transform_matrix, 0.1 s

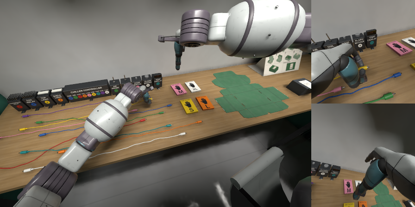R 663 -412 368, 29 -19 -94, 78 -53 35, 85, tips 21 -14 152, 22 129 153, 9 54 93. L 729 -268 53, -8 -41 -91, -98 20 0, 0, tips 24 -43 133, 28 -71 135, 8 -56 79. Base. Head -27 47. Camera 180 -36 656, 61 -31 -73, -45 -89 0
right matrix: 0.561 0.775 0.291 0.663 0.828 -0.528 -0.190 -0.412 0.006 0.347 -0.938 0.368; gripper: 0.085; thumb: 0.021 -0.014 0.152; index: 0.022 0.129 0.153; middle: 0.009 0.054 0.093
left matrix: -0.184 -0.979 -0.084 0.729 -0.889 0.202 -0.410 -0.268 0.419 -0.001 -0.908 0.053; gripper: 0.000; thumb: 0.024 -0.043 0.133; index: 0.028 -0.071 0.135; middle: 0.008 -0.056 0.079
base: 0.000 0.000 0.000
head: -0.470 0.821

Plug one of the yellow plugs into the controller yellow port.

right matrix: 0.561 0.775 0.291 0.663 0.828 -0.528 -0.190 -0.412 0.006 0.348 -0.938 0.369; gripper: 0.086
left matrix: -0.184 -0.979 -0.084 0.729 -0.889 0.202 -0.410 -0.268 0.419 -0.001 -0.908 0.052; thumb: 0.025 -0.047 0.131; index: 0.028 -0.067 0.134
